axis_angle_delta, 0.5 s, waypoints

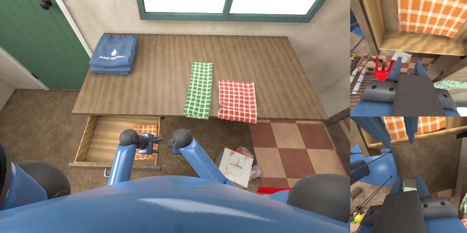R 331 12 811, 13 12 -98, 99 1 13, 37. L 328 112 810, 13 -37 -92, 99 1 14, 37. Base. Camera 94 4 1595, 47 2 -88, 4 -100 0

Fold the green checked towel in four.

right position: 0.0 -0.1 0.0; rotation: 0.97 0.26 -0.02 0.1
left position: 0.0 -0.1 0.0; rotation: 0.96 0.29 0.02 0.1
base: 0.0 -11.7 -0.1
